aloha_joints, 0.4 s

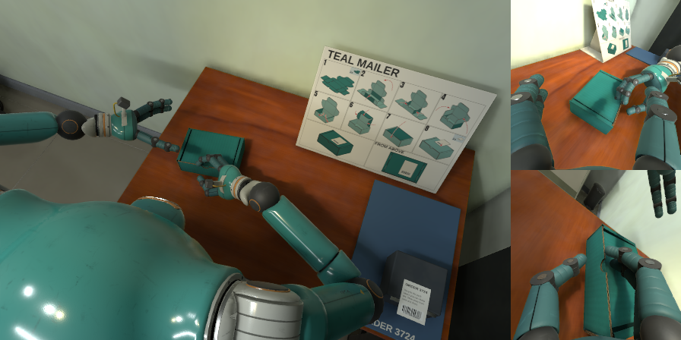R joints 36 41 -46 120 54 -36 30, 377 47 807, 25 86 -45, 77 10 63, 30, tips 0 -22 145, 12 21 146, -12 29 148. L joints 28 81 -37 128 109 -5 52, 434 148 902, 51 -80 -32, -81 -57 13, 126, tips 0 82 142, 12 -80 143, -12 -80 143. Torso joints 441. Base. Camera 22 -250 1644, 43 17 -89, 34 -94 -1
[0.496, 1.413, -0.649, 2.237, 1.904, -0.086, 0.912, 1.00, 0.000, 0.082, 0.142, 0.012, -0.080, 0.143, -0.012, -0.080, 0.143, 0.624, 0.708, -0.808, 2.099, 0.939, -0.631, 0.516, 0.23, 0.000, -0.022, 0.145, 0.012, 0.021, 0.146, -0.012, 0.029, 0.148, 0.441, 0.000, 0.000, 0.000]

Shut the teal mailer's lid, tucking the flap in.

[0.497, 1.415, -0.649, 2.238, 1.904, -0.086, 0.913, 1.00, 0.000, 0.082, 0.142, 0.012, -0.080, 0.143, -0.012, -0.079, 0.143, 0.646, 0.711, -0.782, 2.139, 0.938, -0.695, 0.573, 0.16, 0.000, -0.022, 0.146, 0.012, 0.021, 0.146, -0.012, 0.008, 0.143, 0.441, 0.000, 0.000, 0.000]
